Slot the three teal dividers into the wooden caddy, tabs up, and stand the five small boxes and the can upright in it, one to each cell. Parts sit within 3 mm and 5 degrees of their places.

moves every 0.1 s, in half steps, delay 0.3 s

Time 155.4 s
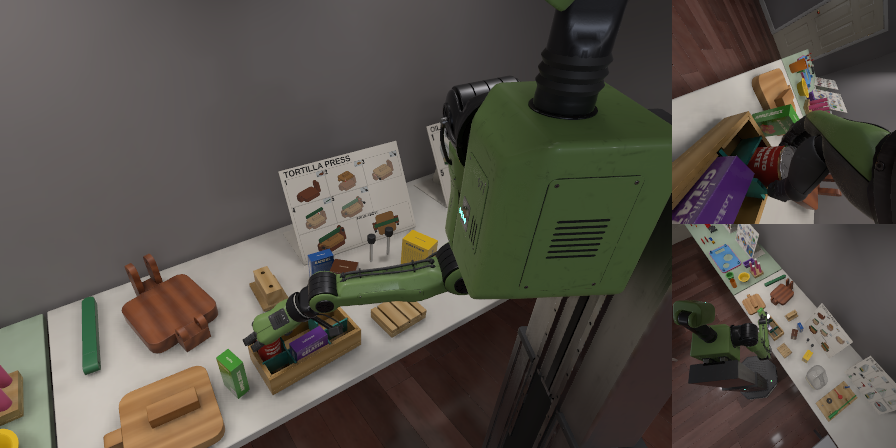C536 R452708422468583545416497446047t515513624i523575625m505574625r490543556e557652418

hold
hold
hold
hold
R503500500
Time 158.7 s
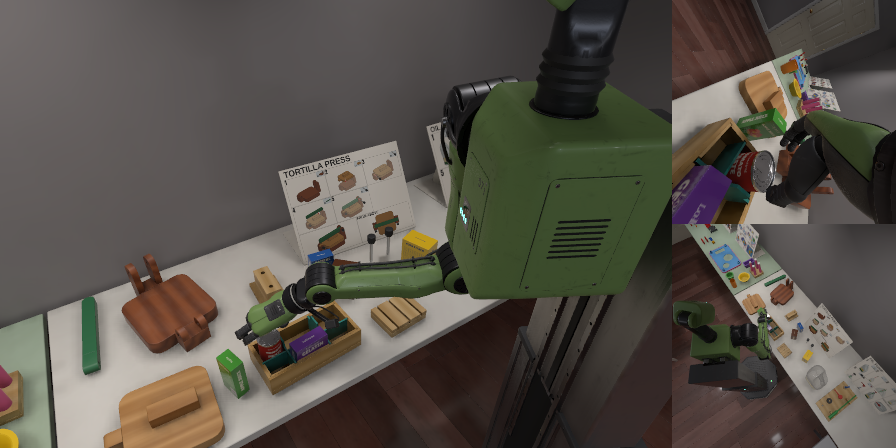C536 R446696421466584542413489451063t515508624i523585625m507585626r490540566e554652419

R439438496475512521500
R457454498482508516500
R473468498488506511500
R487484500
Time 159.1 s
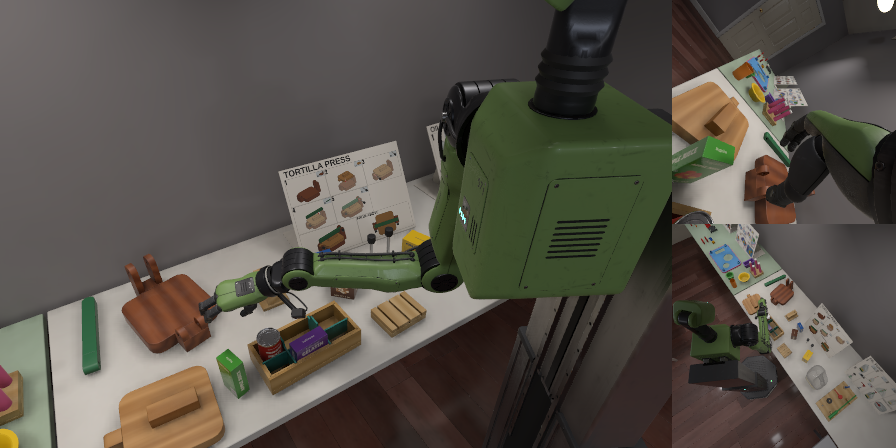C536 R429681420455584529413464467063t515508624i523585625m507585626r490540566e544651420

hold
hold
hold
B500500497
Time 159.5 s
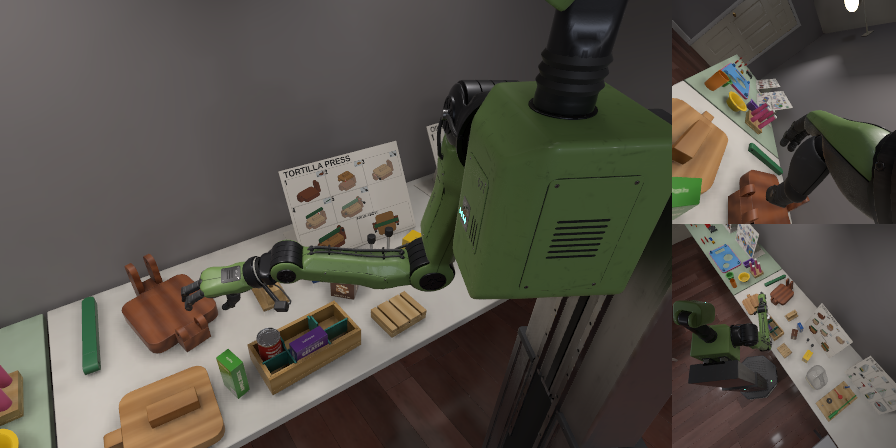C536 R424675419450583525414457473063t515508624i523585625m507585626r490540566e541651420

B501500488
B502500475
R500500503 B504500462
B505500450
B505500440
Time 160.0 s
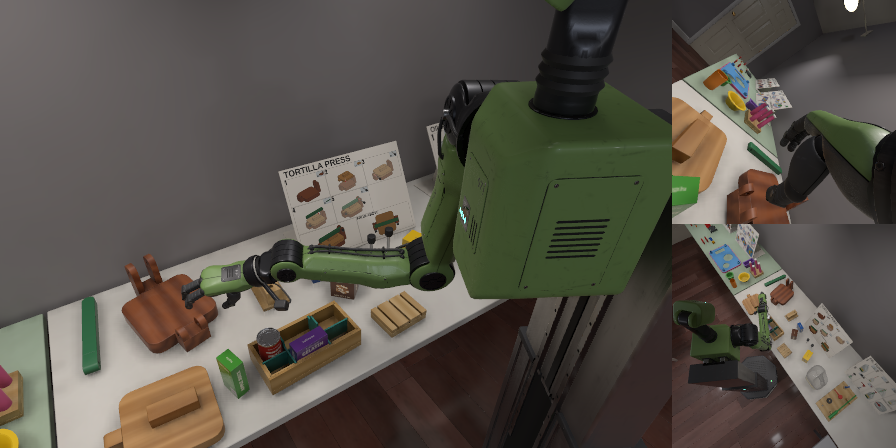C536 R425675422451583526414457475063t515508624i523585625m507585626r490540566e542651421

B505500431
R503500500 B506500425
B507499422
R502500501 B507499421
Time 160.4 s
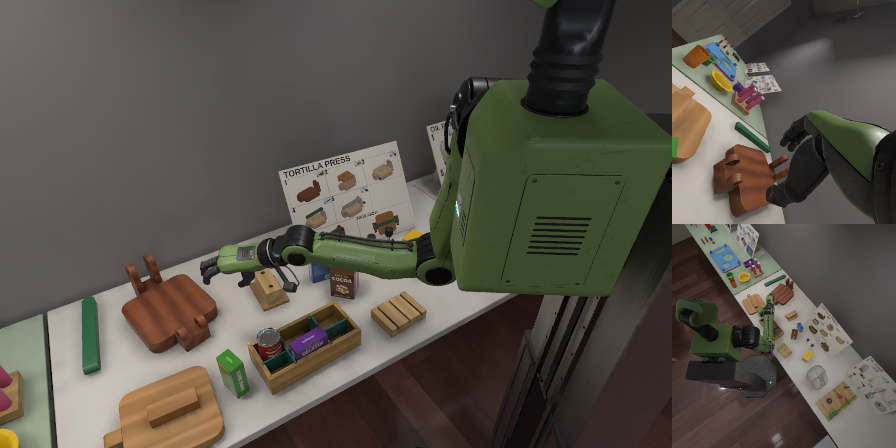C536 R433675444455583533411457488063t515508624i523585625m507585626r490540566e550651426

B507499421
B507500425
B506500431
B505500438
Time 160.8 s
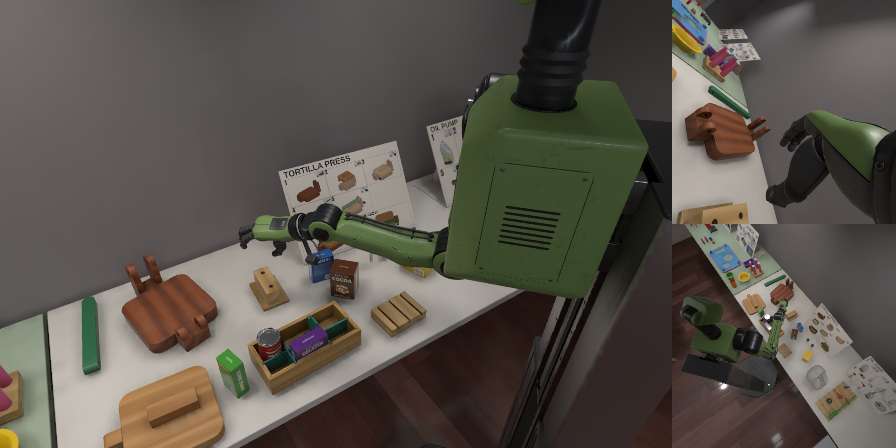C536 R451675474464583542410457509063t515508624i523585625m507585626r490540566e561651429

B505500447
R498500499 B504500459
R497500500 B503500472
B501500486
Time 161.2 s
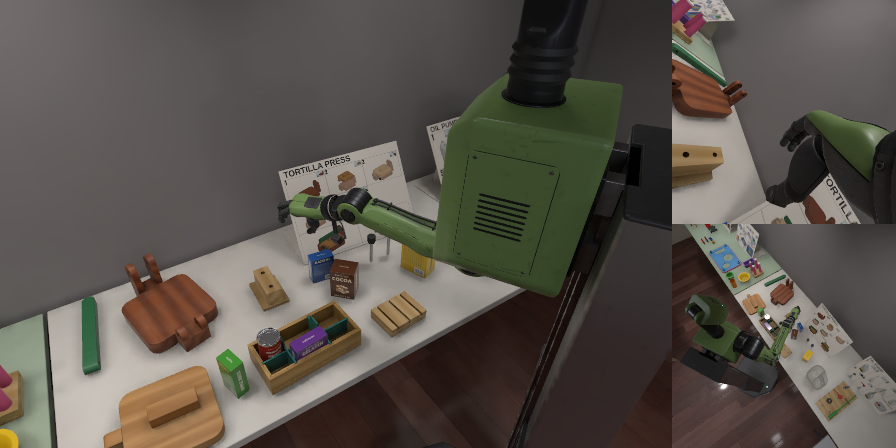C536 R472675495473583549414456526063t515508624i523585625m507585626r490540566e570651430

R497498497
hold
hold
hold
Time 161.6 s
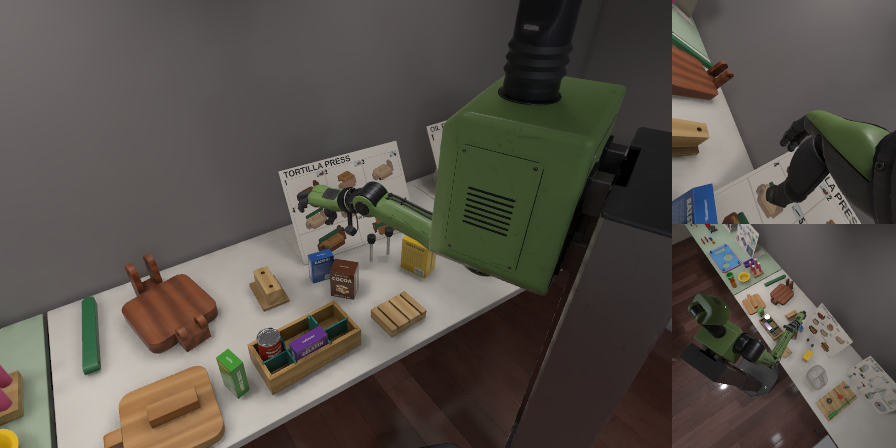C536 R480675502476583550416457532063t515508624i523585625m507585626r490540566e573651430

hold
hold
hold
hold
R500506500494502501500t500502500i500499500m500499500
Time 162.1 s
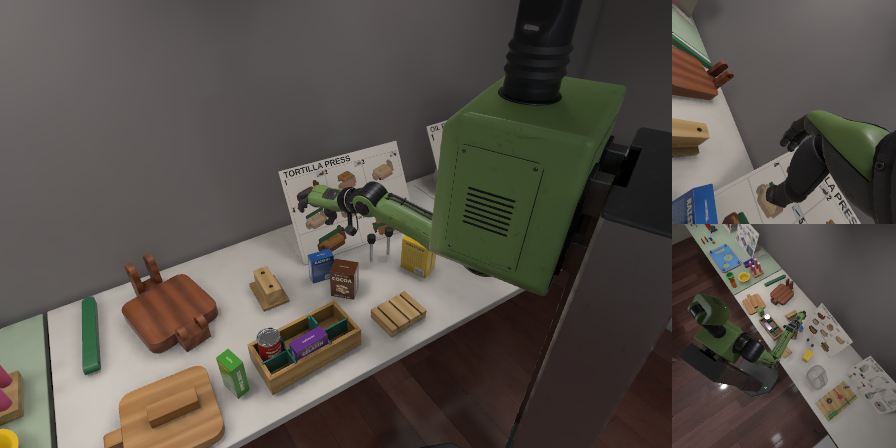C536 R480675502476583550416457532063t515508624i523585625m507585626r490540566e572651430

R502514501487506503500t501512500i500495500m500495499r500500499
R500524503478512505500t500504500i500497500m500497500r500500501
R502534501471516504500t500509500i500495500m500495500r500501500
R503544503462524505500t501520497i499488499m500489498r500501498
R506550502455530507500t500498500i500499500m500499500r500500501
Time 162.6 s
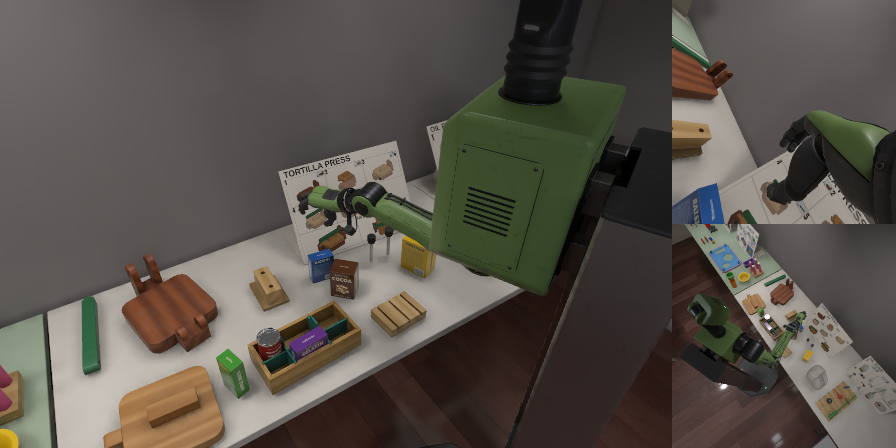C536 R480678501477587544418458539052t515515624i523582625m506582625r490540565e572651431

R507552504452534507500r500499501
R509552502452536507500
R510548503455538507500
R510544503459538505500
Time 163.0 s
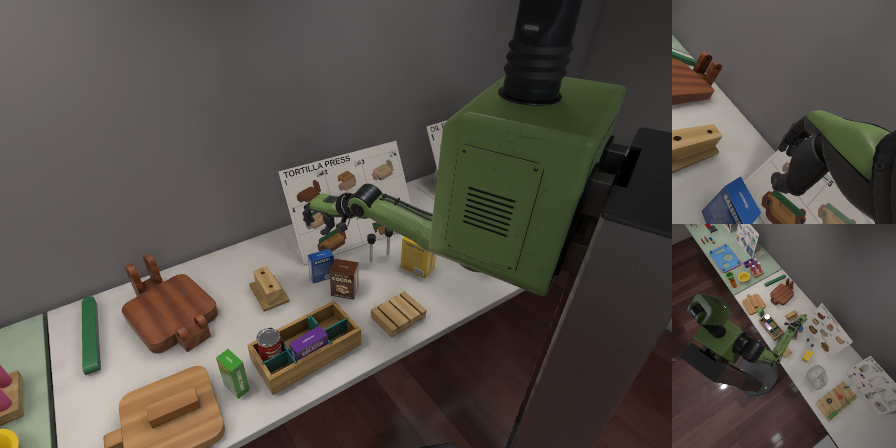C536 R481688501479596520430470565045t515518624i523578625m507579625r490540566e569650434

R510538503465534505500
R509528502472530503500
R509520502480522502500
R504512501489514501500
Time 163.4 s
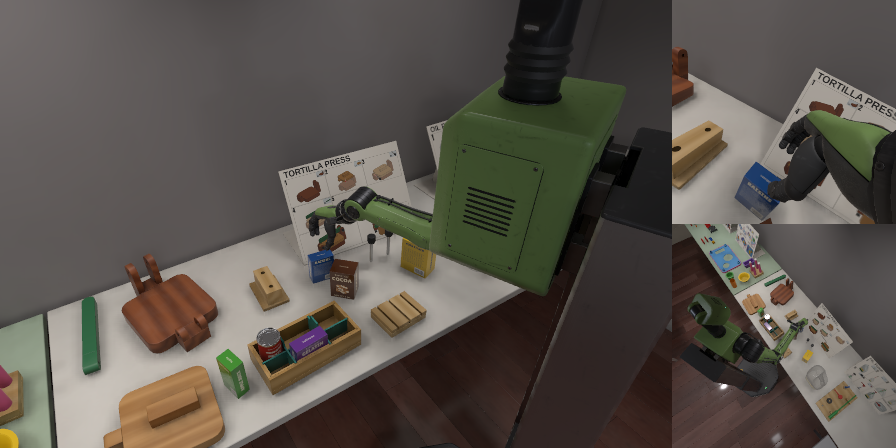C536 R483698501476597498452490587052t515513624i523580625m507580625r490540566e565649437

R502506501494508501500
hold
hold
hold
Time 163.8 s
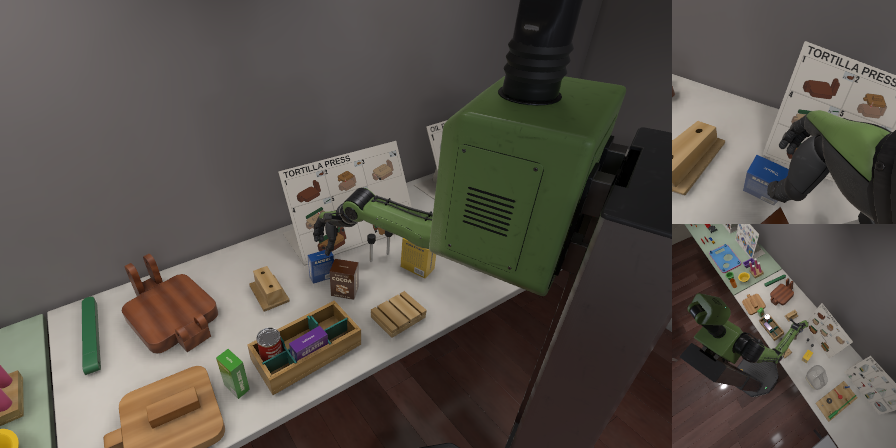C536 R484701501475596490463500593052t515513624i523580625m507580625r490540566e564648438

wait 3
R501514498500498500500
R503528497
R501540498
R500542500500498500500
R500538500
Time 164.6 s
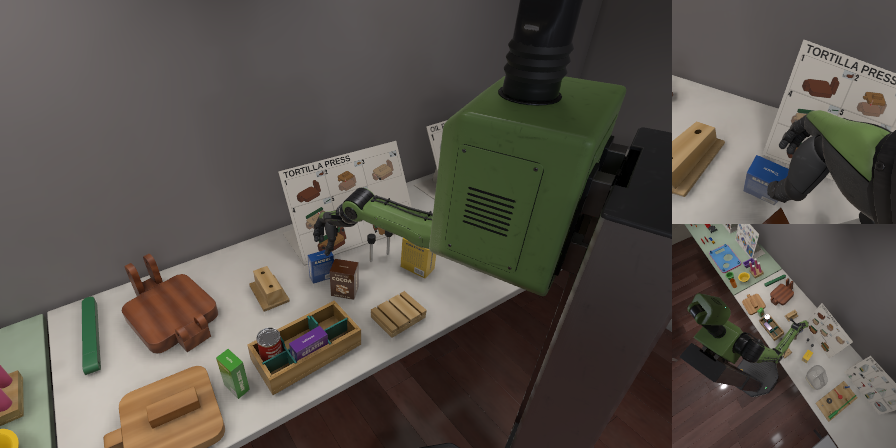C536 R484703500475596490463499593052t515513624i523580625m507580625r490540566e564648438

R503528500
R502514501
hold
R500500500
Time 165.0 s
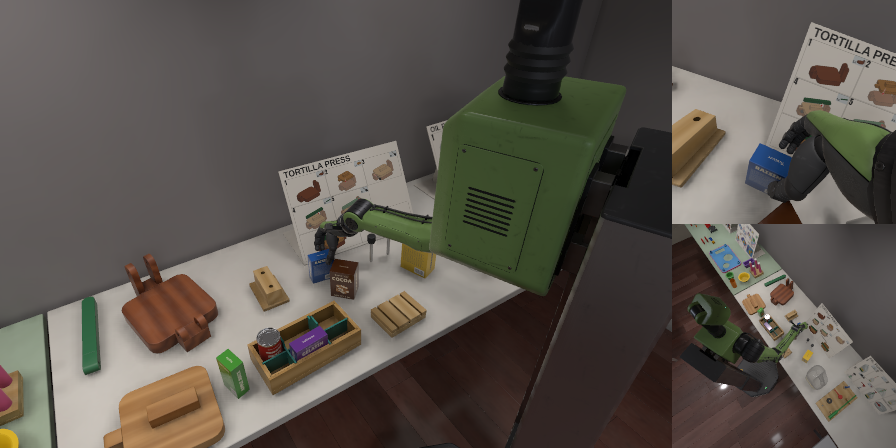C536 R484711500475596490462500592052t515513624i523580625m507580625r490540566e562648438

hold
Rt500505500i500496500m500496500
Rt500506500i500495500m500495500
Rt500506500m500495500
Rt500504500i500495500m500495500
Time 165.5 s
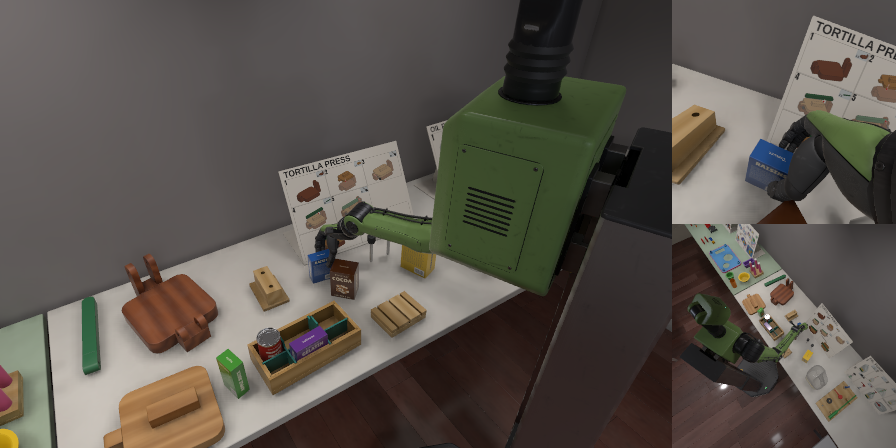C536 R484712500475596490462500592050t515514624i523579625m506579625r490540566e562648438

Rt500504500i500495500m500495500
Ri500495500m500495500
Rt499504500i500495500m500495500
Rt499504500i500495500m500495500
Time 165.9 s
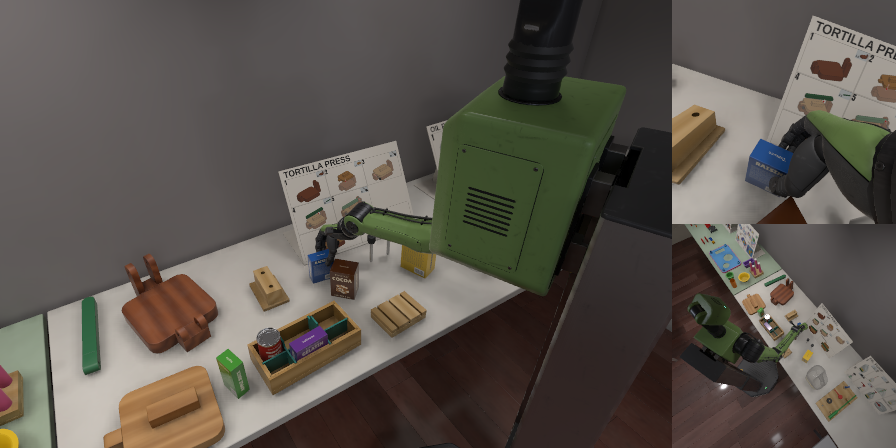C536 R484712500475596490462500592037t516521624i523572625m506572625r490540566e562648438

Rt500499500i500498500m499500500
Rt501513497i500495499m500494498r500500499
Rt503527492i499489497m499488495r500500497
Rt504536486i498483494m499483493
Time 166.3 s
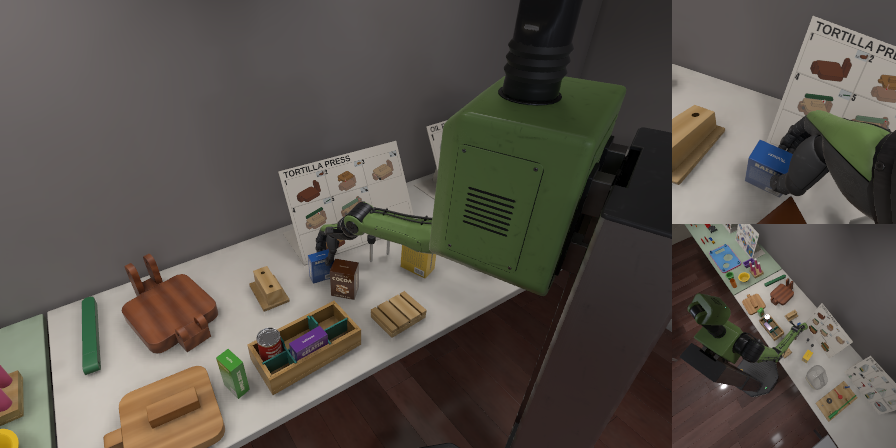C536 R484712500475596490462500592032t515522625i523569626m506569626r490540566e562648438

Rr500500497
Rt503535487i498481494m500482493r500500497
Rt503534487
Rr500500497
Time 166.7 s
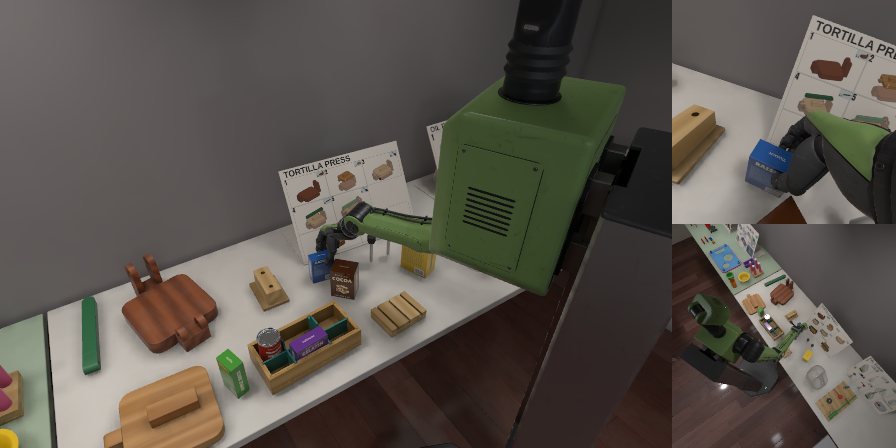C536 R484712500475596490462500592027t516526624i523568625m505568625r490540563e562648438

hold
R500498500t503535486r500501497
R500488500
R499476502
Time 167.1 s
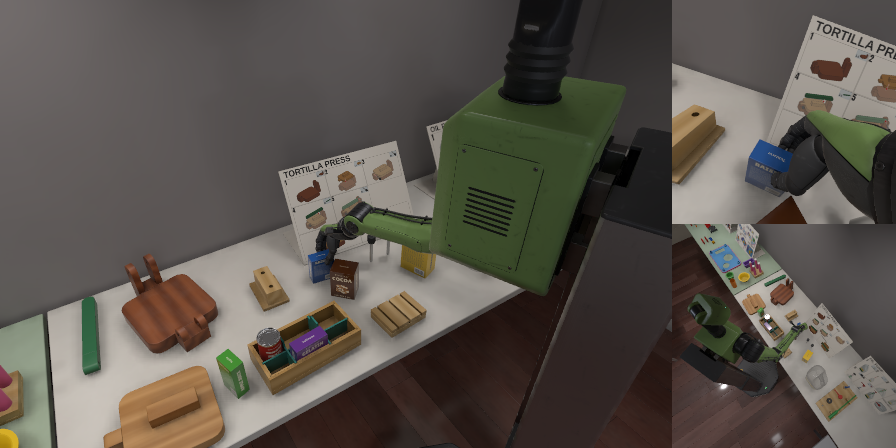C536 R484712500475596490462500592027t515525624i524568625m507568625r490540559e562648438

R492460501t504535486r500501499
R479446501500500503500
R455434502502498507500
R431426502504494511500r500501499
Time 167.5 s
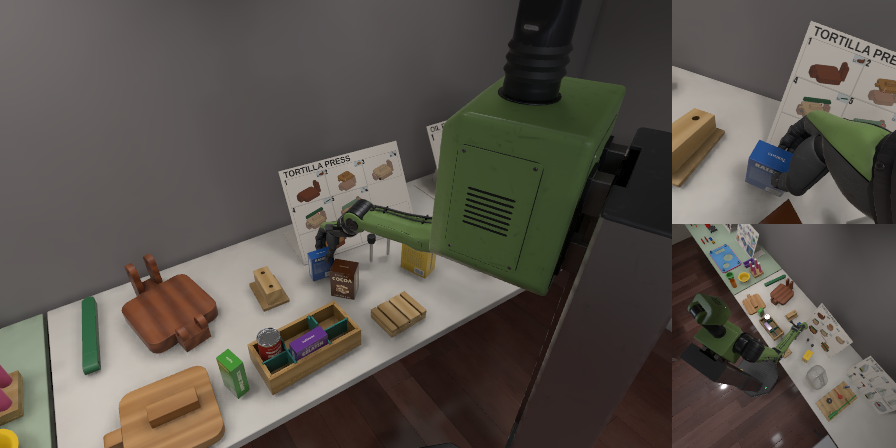C536 R484708501475596490462500592027t515525624i524567625m507568625r490541557e563648438

R415418502505492512500
R411412501504492514500
R412408500504492514500
R416408498506492515500
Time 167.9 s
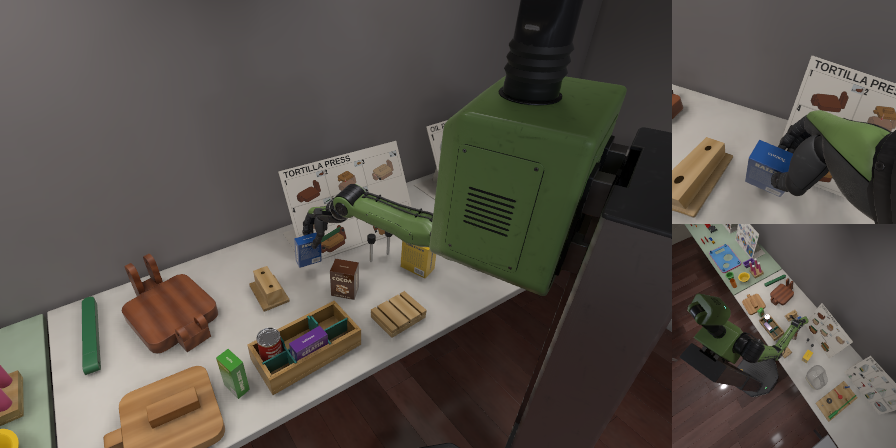C536 R471693501469595492459495591027t515525624i524567625m507568625r490543556e556646439

R430418497505492512500
R444430495504494511500
R461448497504496508500
R474466497
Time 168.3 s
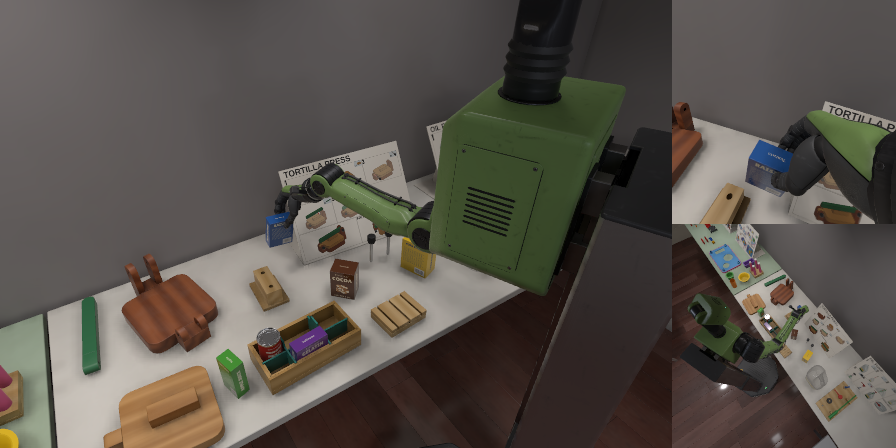C536 R454674502461592493455487588027t515525624i524567625m507568625r490543556e544642441

R487484497500498503500
hold
hold
Rt505535486
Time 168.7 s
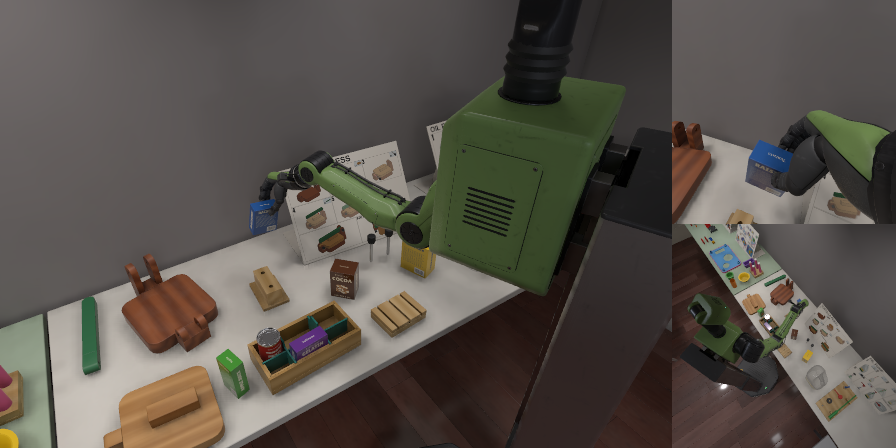C536 R447667501457590494454484587027t515525624i524567625m507568625r490543556e540640441

R501498498
hold
B498500496
B491500485
B480501470
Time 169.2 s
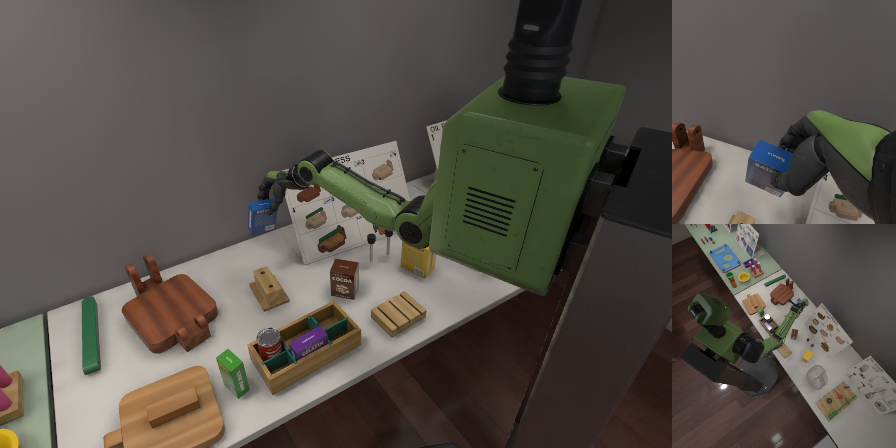C536 R447666501457590494454484587027t516525624i524568625m507568625r490543556e540640441

R506496499 B470501455
R511492499 B462502443
B456503434
R504498498500500500500 B452503427
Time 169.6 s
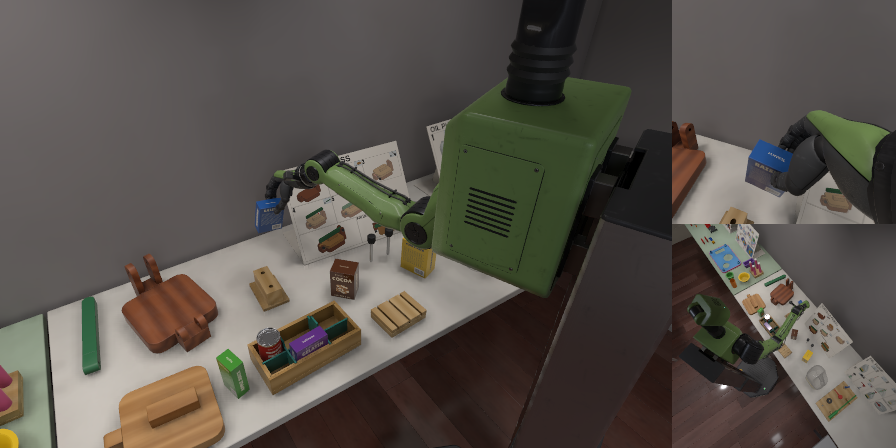C536 R459667505457590496459484590027t516525624i524568625m507568625r490543556e551640438

B451503427
B452503428
B455503432
B461502441
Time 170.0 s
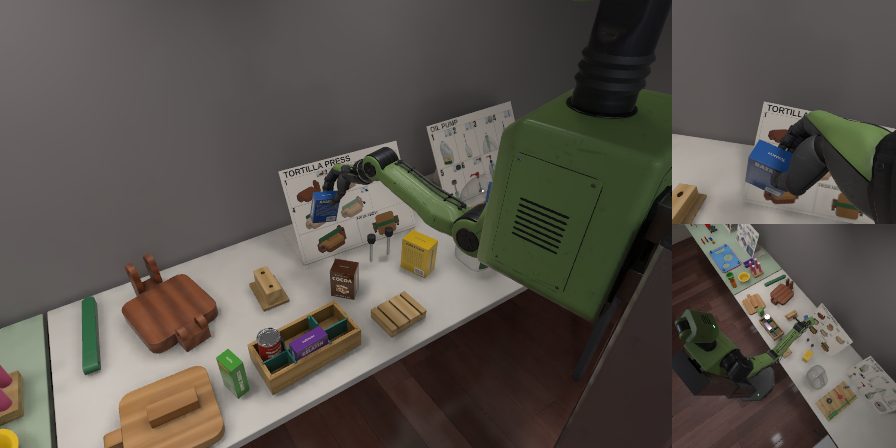C536 R502667510457590505477484596027t516525624i524568625m507568625r490543556e580640427

R496500502 B469502454
B479501468
R495502503 B489501485
R493502502 B496501501
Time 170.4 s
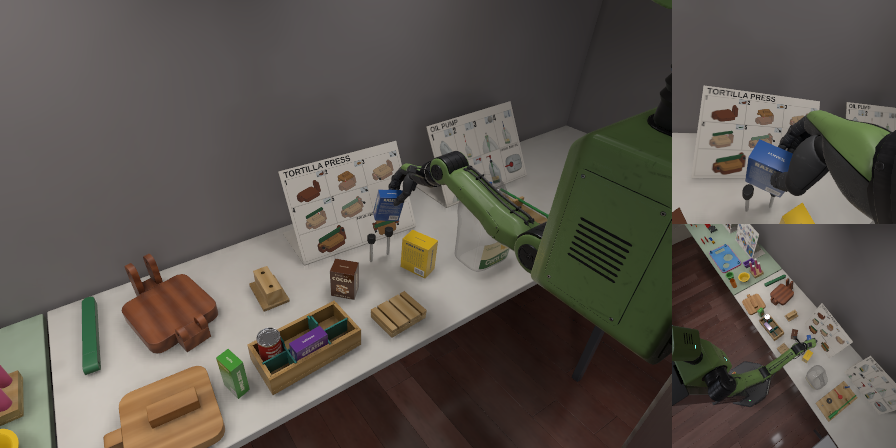C536 R543666507459590513495484599027t516525624i524568625m507568625r490543556e602640412

B496500516
B491500530
R500498497 B486500544
R499494494 B482500556
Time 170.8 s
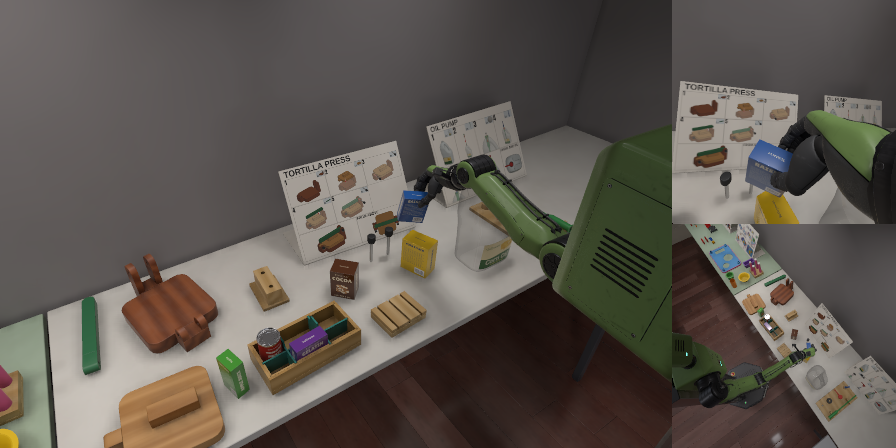C536 R550666504459590514499484599027t516525624i524568625m507568625r490543556e604640409

R498496496 B479499567
B476499575
R497500500 B475499579
B475498580
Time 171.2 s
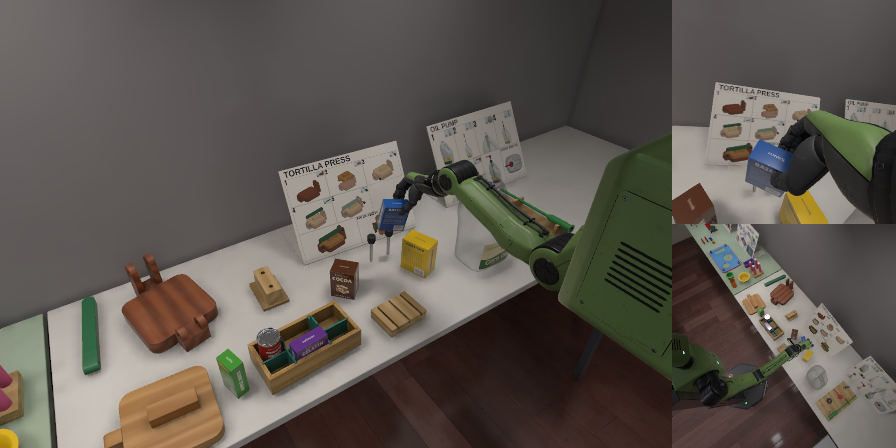C536 R531666492457590508486484598027t516525624i524568625m507568625r490543556e596640404

B475498580
R500500497500500500500 B477499574
R500500500 B480499565
R502500501 B483499555
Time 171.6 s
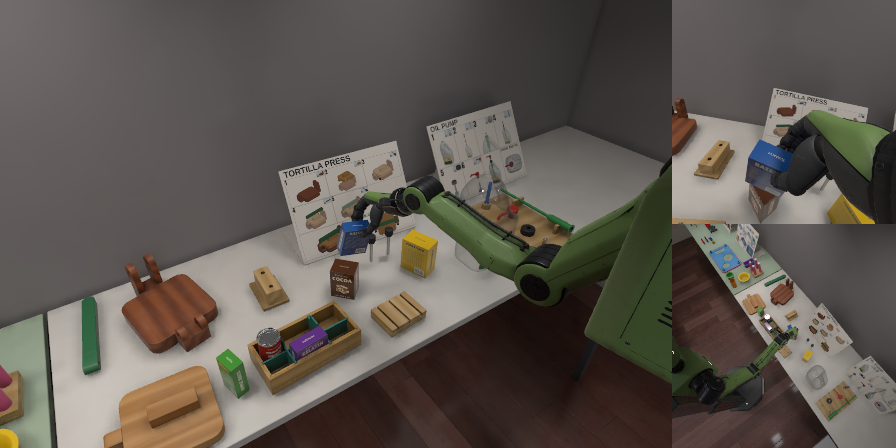C536 R503666466457590499464484592027t516525624i524568625m507568625r490543556e586640394

B486499543
R502500501 B491500527
B496500512
R502500504
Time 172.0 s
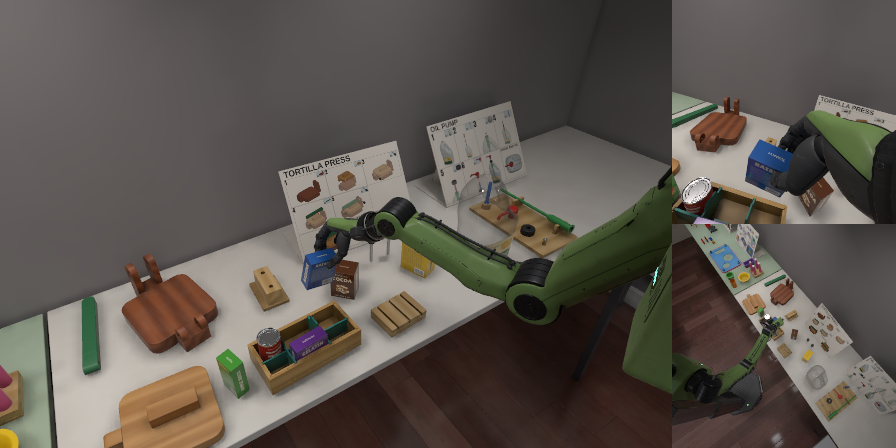C536 R485666441458590491449484584027t516525624i524568625m507568625r490543556e580640386

hold
hold
hold
hold
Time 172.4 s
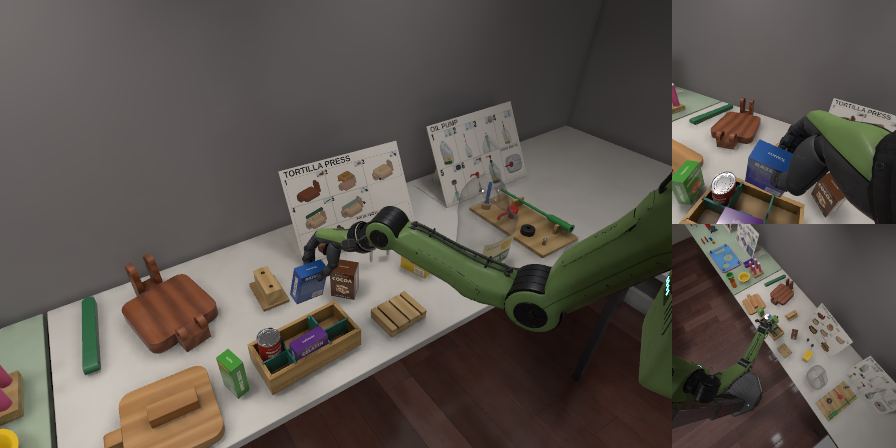C536 R483667436458590490446484583027t516525624i524568625m507568625r490543556e580640385

hold
hold
hold
R500498500500500500500
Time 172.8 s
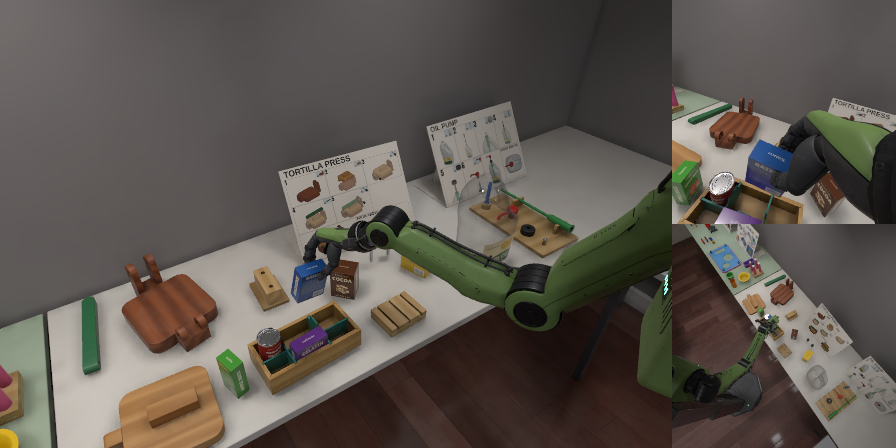C536 R483666436458590490446484583027t516525624i524568625m507568625r490543556e580640385

hold
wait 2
R508510499500500497500
R517522498498500493500
R530538499496500486500
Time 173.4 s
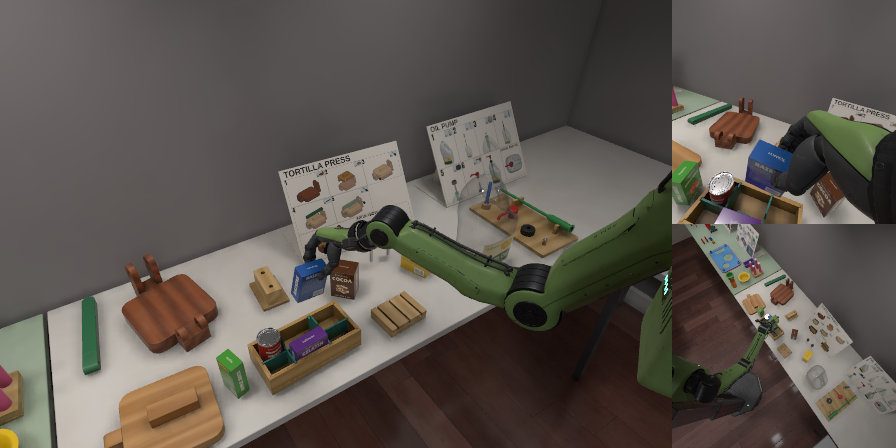C536 R483666436458590490446484583027t516525624i524568625m507568625r490543556e580640385

R538552501495500481500
R547566500495500478500
R547570500494500479500
R537564499494500485500
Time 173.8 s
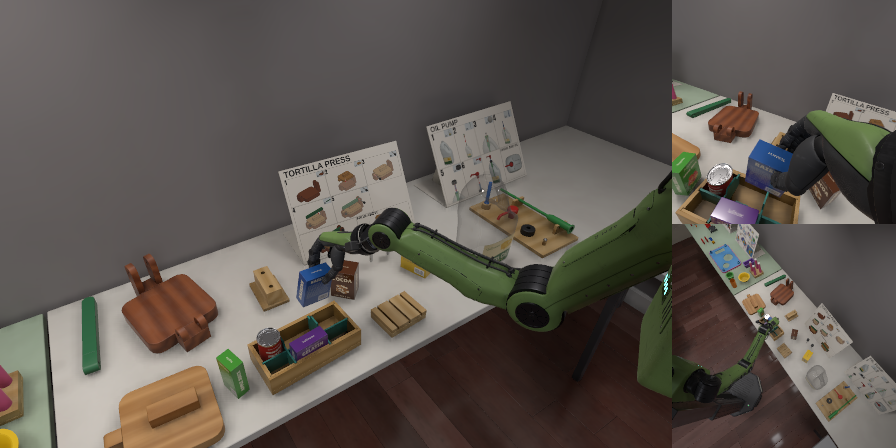C536 R487672436465593488445490583027t516525624i524568625m507568625r490543556e582641385

R520552501496500492500
R508538499
R503528500
hold
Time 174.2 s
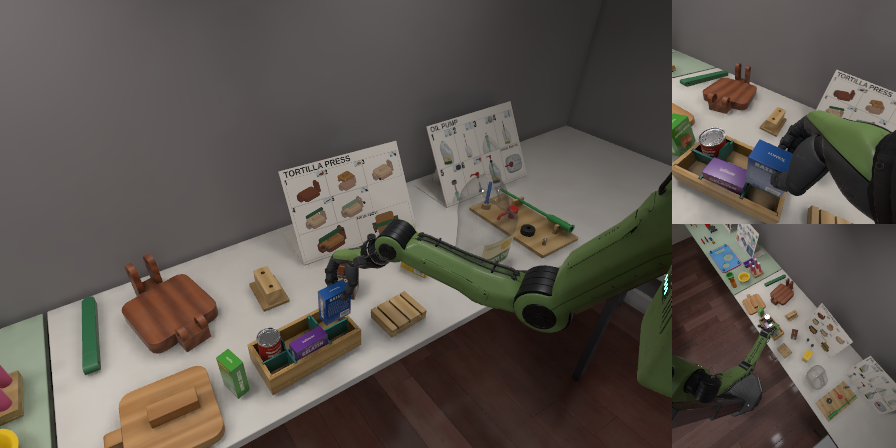C536 R496686436476596485445500583027t516525624i524568625m507568625r490543556e585642386

R500504500
hold
hold
hold
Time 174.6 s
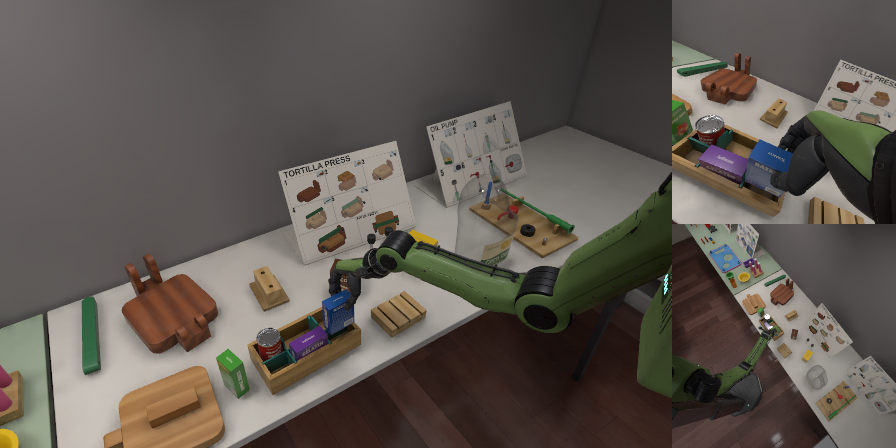C536 R497691436477596484445501583027t516525624i524568625m507568625r490543556e585642386

Rt505535486i497481493
hold
hold
hold
R500502500498500499500
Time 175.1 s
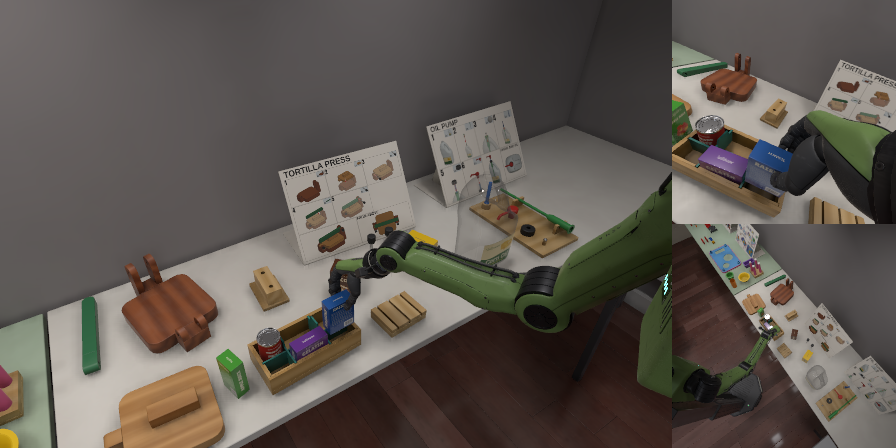C536 R497691436477596484445500583027t517525624i524567625m507567625r490543556e585642386

R501506498
R501508498
R501514498
R498516499
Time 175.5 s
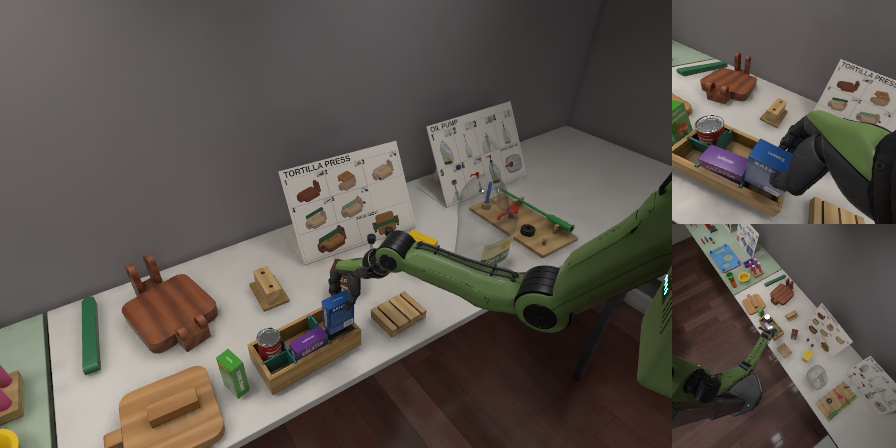C536 R497692436478596484445501583027t517525624i523567625m507567625r490543556e585642386

R498518499
R500518500
R500518500
R500514500
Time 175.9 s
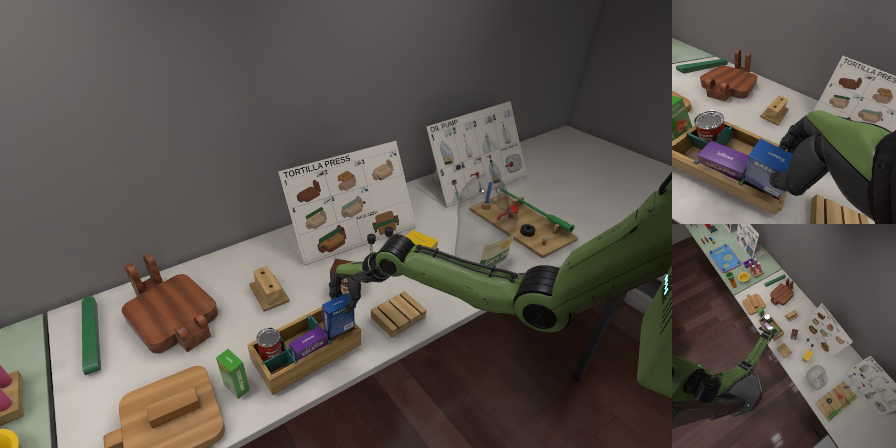C536 R497695436478596484445501583027t517525624i523567625m507567625r490543556e584642386

hold
R503508500t501535486
hold
hold
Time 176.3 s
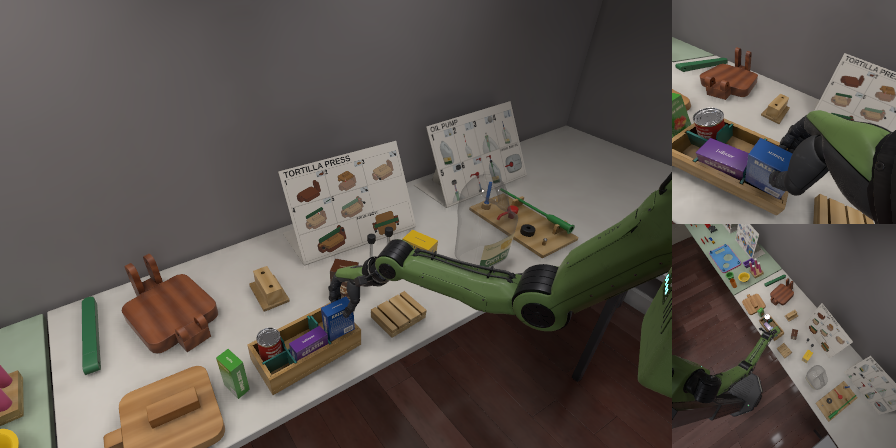C536 R496697436477596484445501583027t518525624i523568625m507567625r490543556e584641386

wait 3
R501490498500500500500t500535486i498481494m499484494
R500474497
R497464500
R498466499
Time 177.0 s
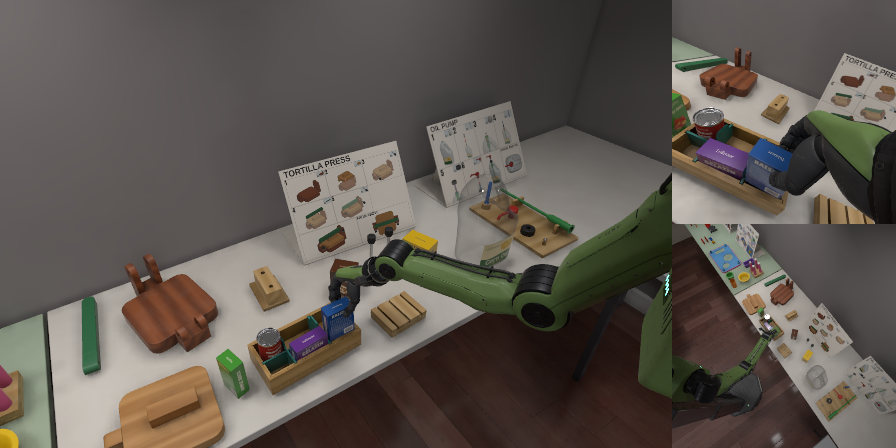C536 R496697436477596484445501583027t518525624i523568625m507567625r490543556e584641386

R501478498
hold
hold
hold
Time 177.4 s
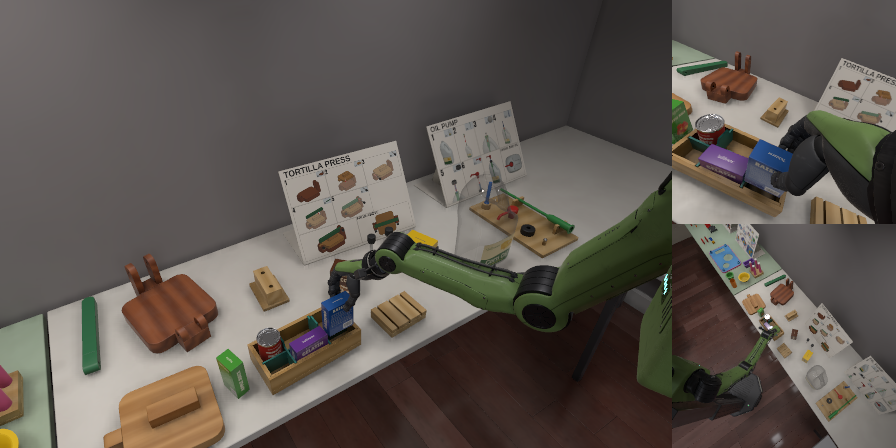C536 R496691436477596484445501583027t516525624i524568625m507568626r490543556e585642386

R498498499
hold
R497496497
hold
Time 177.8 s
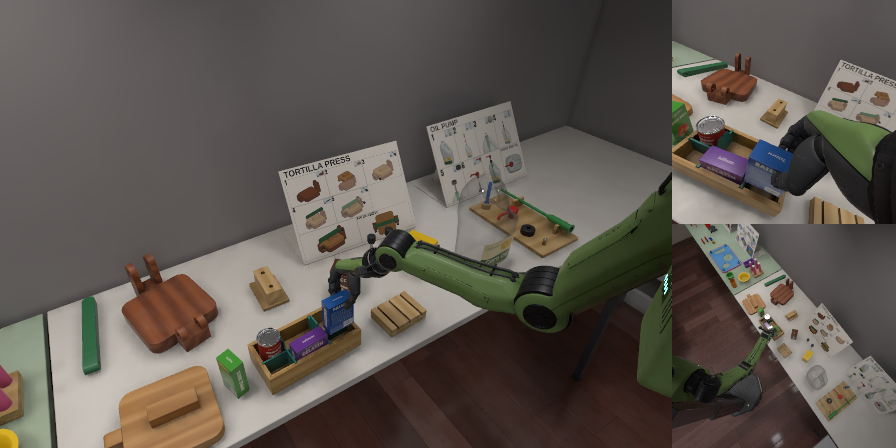C536 R496691436477596484445501583027t515525624i524568625m507568626r490543556e585642386

hold
Rm499482492
hold
hold
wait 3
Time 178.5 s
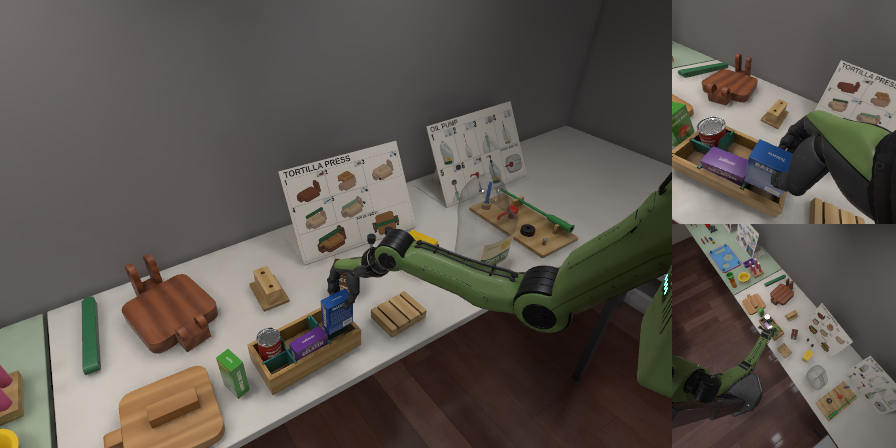C536 R496690436477596484445501583027t515525624i524567625m507568625r490543556e585642385

hold
hold
R500500500
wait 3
R503504503
R505508504
R504510501
R501510498498500499500
R500514500
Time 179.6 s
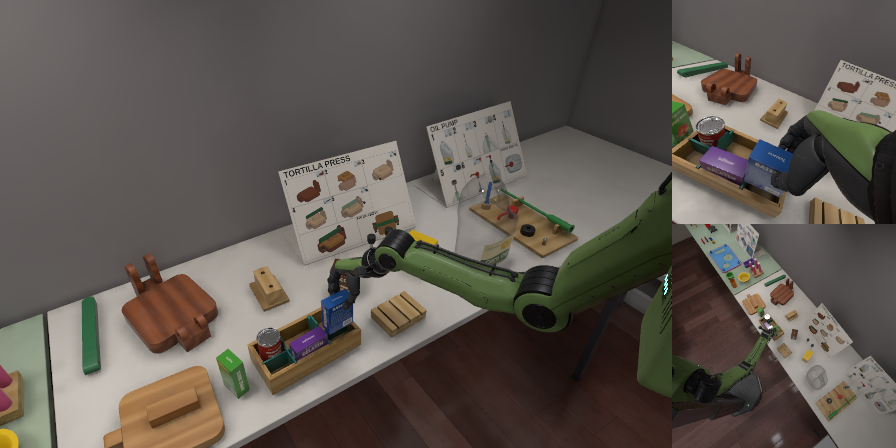C536 R497691436477596484445501583027t515525624i524567625m507568625r490543556e585642386

R500516500
R500518500
R500518500
R500516500
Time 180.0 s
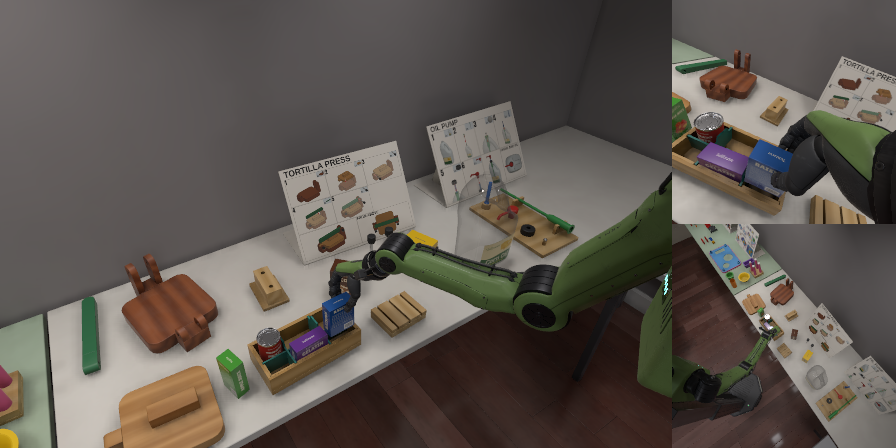C536 R497694436478596483445502583027t515525624i524567625m507568625r490543556e584641386

R500514500
R498508499
hold
hold
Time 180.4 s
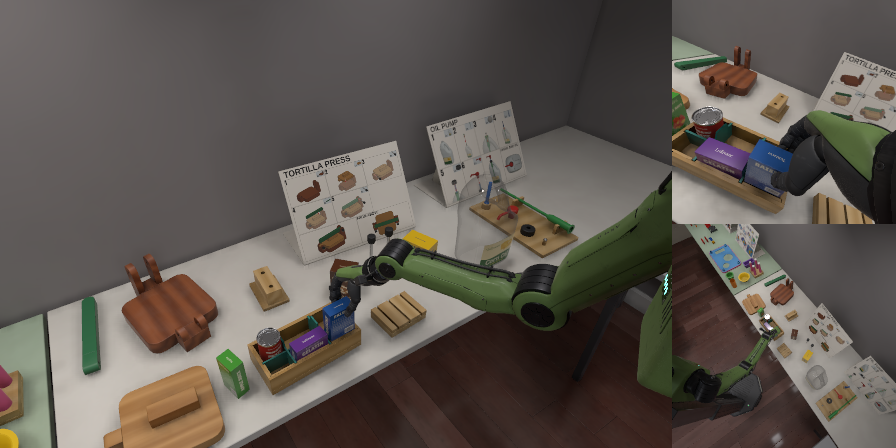C536 R497698436478596483445502583027t515525624i524567625m507568625r490543556e584641386

hold
Rt504535486
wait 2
R503510500502500501500
R503520500503498503500
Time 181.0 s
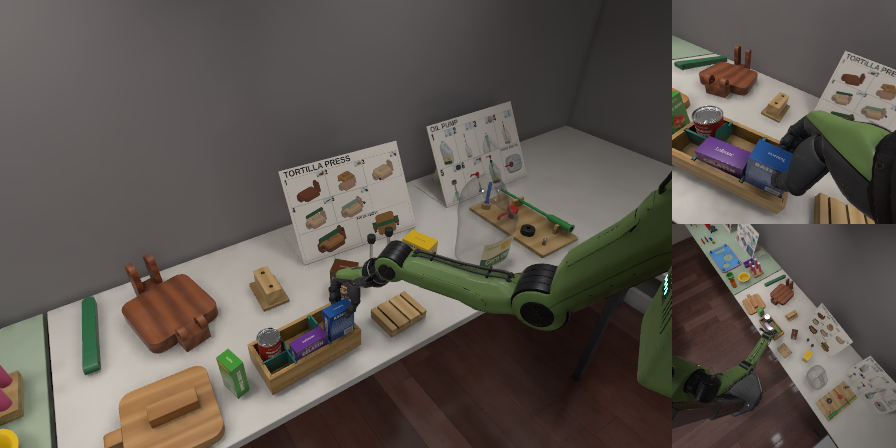C536 R497698436478596483445502583027t516525624i524567625m507567625r490543556e584641386

R503528500
R498530499
R498530499
R500526500
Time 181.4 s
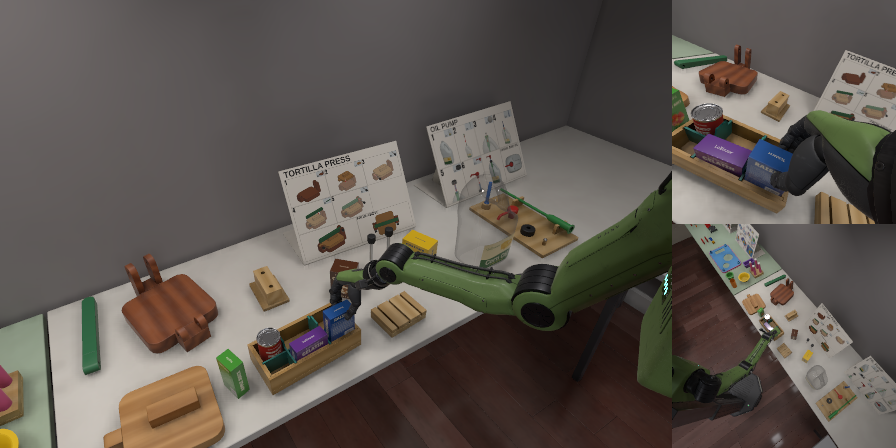C536 R497701436477596485444500583027t516525624i524568625m507567625r490543556e584641386

R500518500
R500510500
R500504500
hold
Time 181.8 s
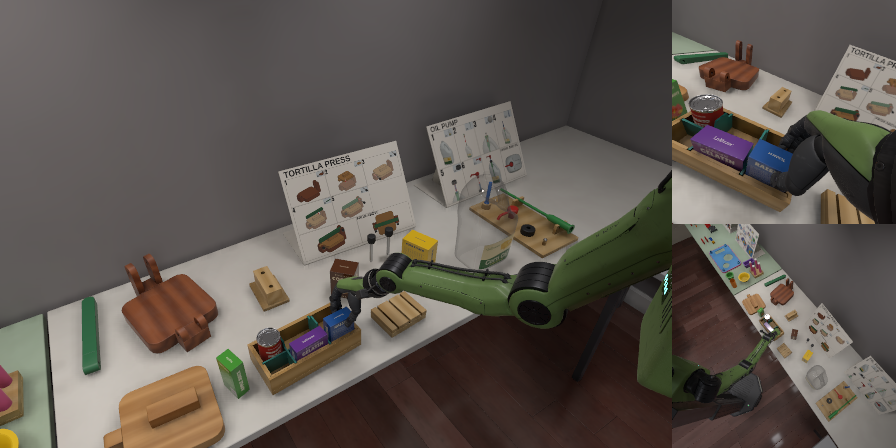C536 R497707436477596484444500583027t516525624i524568625m507567625r490543556e582640387

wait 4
Rt501518495i498490498m499491497
Rt499500500i500499500m500499500
Rt500499500i500501500m500501500
Rt500498500i500503500m500503500
